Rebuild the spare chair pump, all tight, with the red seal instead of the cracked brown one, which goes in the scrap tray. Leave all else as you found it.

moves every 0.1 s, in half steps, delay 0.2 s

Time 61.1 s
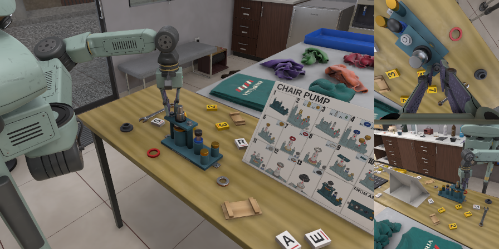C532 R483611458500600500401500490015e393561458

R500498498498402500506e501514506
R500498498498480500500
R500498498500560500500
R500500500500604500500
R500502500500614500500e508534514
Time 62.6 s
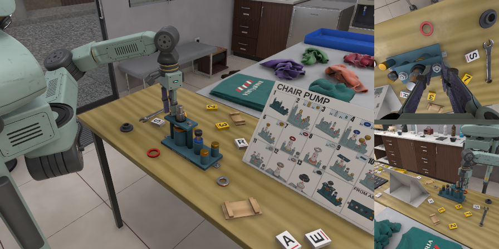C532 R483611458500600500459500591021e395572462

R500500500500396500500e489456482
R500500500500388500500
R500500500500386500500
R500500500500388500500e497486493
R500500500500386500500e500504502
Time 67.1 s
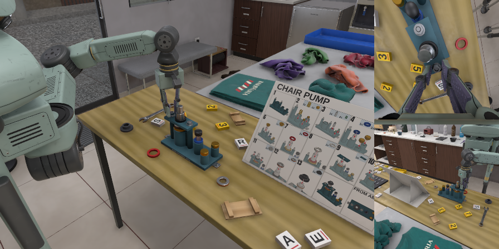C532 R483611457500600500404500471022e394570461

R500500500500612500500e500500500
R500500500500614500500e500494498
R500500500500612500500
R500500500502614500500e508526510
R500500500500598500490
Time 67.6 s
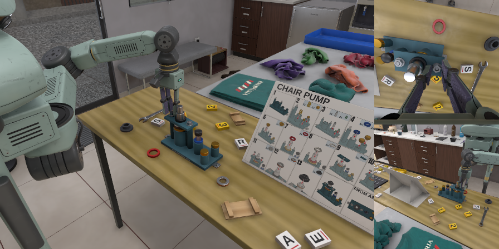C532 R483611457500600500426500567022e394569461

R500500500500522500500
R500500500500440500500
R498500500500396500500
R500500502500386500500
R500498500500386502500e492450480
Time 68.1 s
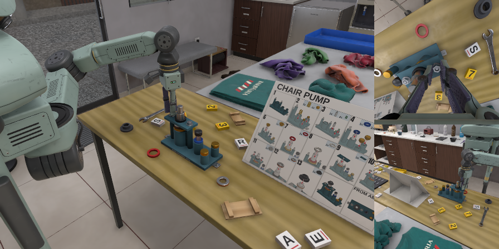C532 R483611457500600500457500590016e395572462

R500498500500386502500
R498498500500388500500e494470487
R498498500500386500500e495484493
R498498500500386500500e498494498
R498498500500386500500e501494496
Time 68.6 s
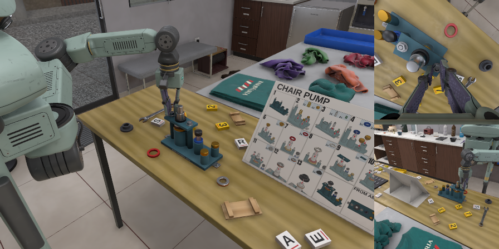C532 R483611458500600500402500521015e393562458

R500498500500390500500e502506502
R500498498498404500510
R500498498498478500506
R500500498500562500500
R500502500500606500500
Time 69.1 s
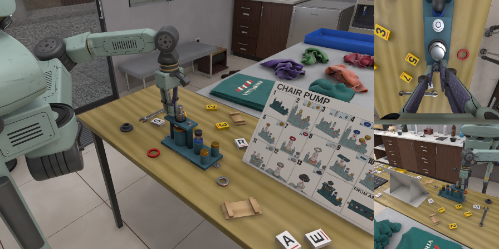C532 R483611458500600500437500422015e393561458

R500500500500612500500
R500500500500612500500e504520509
R500500500502612500500e503510505
R500500500502612500500e502500500
R500500500500612500500e502506502
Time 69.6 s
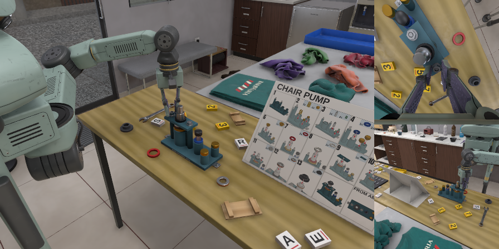C532 R483611458500600500400500492021e394569461

R500500502500612500500e498500500
R500500500500612500500e500500500
R500500500500614500500
R500500500500598500491
R500502500500520500500
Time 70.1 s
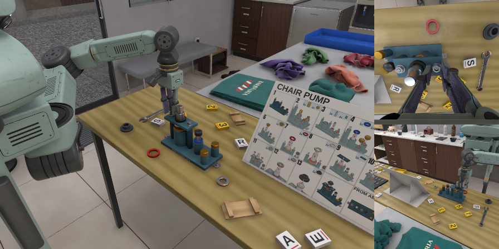C532 R483611458500600500441500581021e394570461

R500500498500438500500e494468489
R500498500500396500500
R500498502500386500500
R500498502500386502500
R500498502500386502500
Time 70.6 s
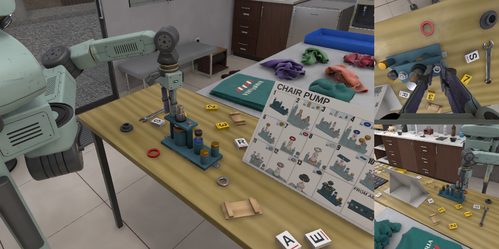C532 R483611457500600500440500580015e394568461

R500498500500388500500e498482491
R500498500502386500500e499492496
R498498500500386500500e500500500
R498498500500386500500e500504502
R498498500500388500500e500500500
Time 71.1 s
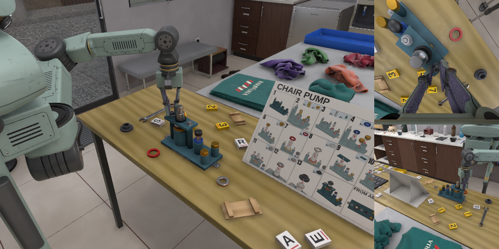C532 R483611458500600500401500490015e393561458

R498498500500396500500e500496498
R498498500500434500500
hold
hold
hold
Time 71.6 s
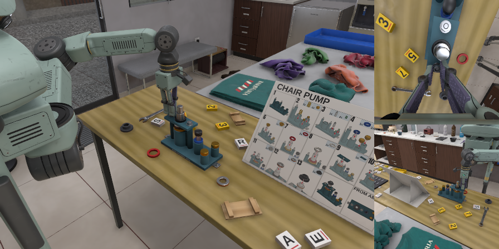C532 R483611458500600500446501416015e393561458

R500498498500546500510
R500498498500592500506
R500500500500612500500
R500502500500614502500e509538516
R500500500500614502500e505512505
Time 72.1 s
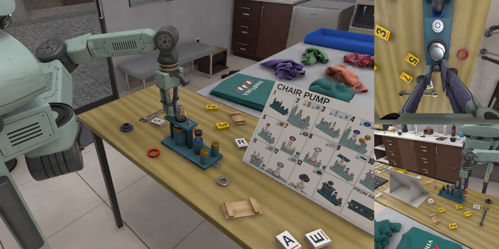C532 R483610458500600500431501427020e393564459

R500500500500614500500e502506502
R500500500500612500500e498498500
R500502500500612500500e500500500
R500500500500612500500e498494498
R500500500500614500500
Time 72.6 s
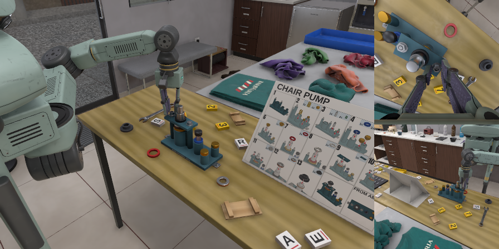C532 R483610458500600500402500522021e394569461

R500500500500612500500
R500500500500598500491
R500500500502522500500e500500500
R500500500502438500500
R500498500500396500500
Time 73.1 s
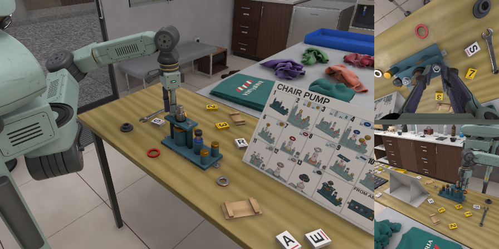C532 R483610458500600500475500597021e396574463

R500498502500388500500
R498498502500388500500
R498498500500384500500e490450478
R498498500500386500500e495466485
R498498500500386500500e498482491
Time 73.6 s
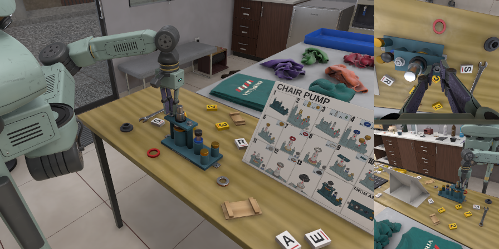C532 R483611457500600500413500550015e394565460

R498498500500386502500e502504502
R498498500500386502500
R498498500498388500500e500500500
R498498498500402500510e498500500
R498498498500478500506
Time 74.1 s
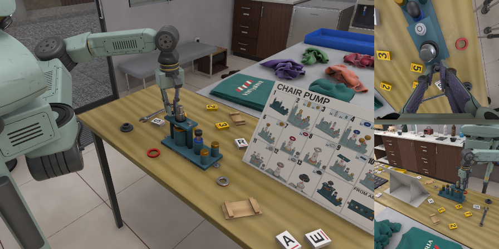C532 R483611458500600500413500451015e393560458

R500498498500562500500
R500500500500604500500
R500502502500612500500
R500502500500612500500e506522509
R500500500500614500500e504506503
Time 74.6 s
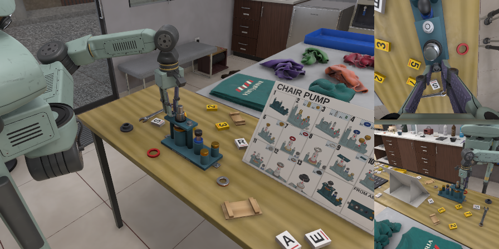C532 R483610458500600500412500453021e394566460

R500500500500610500500e502496498
R500500500500612500500e502500500
R500500500500612500500e502494498
R500500498500612500500e502500500
R500500500502612500500
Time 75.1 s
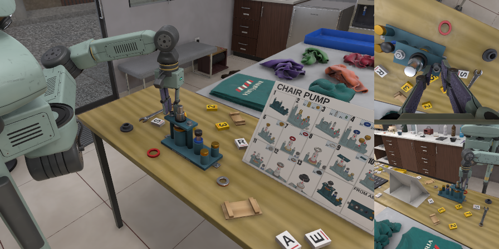C532 R483610458500600500414500550021e394569461

R500500500500600500491
R502500500500522500500
R500500500500438500500e492472490
R500500502502394500500
R500500502500388500500
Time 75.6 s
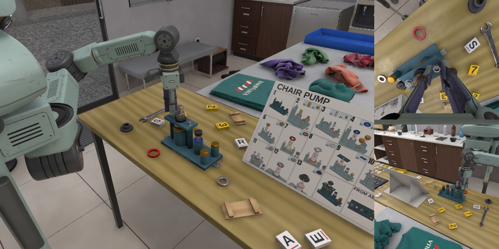C532 R483610457500600499473501596016e396573463

R500500502500386500500
R500500502500386500500
R498500500500386502500e498478489
R498500500500388502500e499488494
R498500500500388500500e500498498
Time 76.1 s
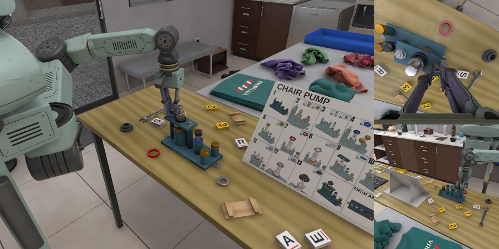C532 R483610458501600500405501530015e393562458

R498500500500388500500e500504502
R498500500500388502500e502498500
R498500500500402502506e502498500
R498500498500480500500
R500500498500562500500
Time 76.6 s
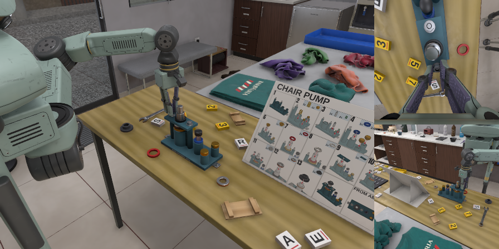C532 R483610458500600500425500434015e393561458

R502500500500604500500
R502500500500612500500
R500500500500612500500e507518507
R498500500500614500500e504508503
R500500500500614500500e500494498
